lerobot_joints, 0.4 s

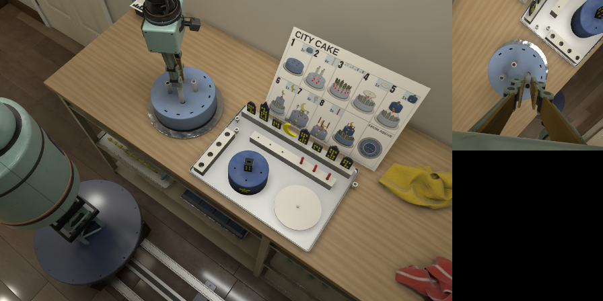R joints 32 28 133 1 18 28, 488 -280 209, 0 0 -100, -87 -49 0, 15. Torso joints 220. Base. Camera 18 -824 1044, 37 30 -88, 58 -81 -3
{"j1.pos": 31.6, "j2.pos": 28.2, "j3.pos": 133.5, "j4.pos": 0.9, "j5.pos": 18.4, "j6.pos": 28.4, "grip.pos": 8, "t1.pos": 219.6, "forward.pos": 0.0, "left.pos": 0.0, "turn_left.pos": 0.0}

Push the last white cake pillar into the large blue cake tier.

{"j1.pos": 31.6, "j2.pos": 30.6, "j3.pos": 134.3, "j4.pos": 1.1, "j5.pos": 15.1, "j6.pos": 28.2, "grip.pos": 7, "t1.pos": 219.4, "forward.pos": 0.1, "left.pos": 0.2, "turn_left.pos": 0.0}
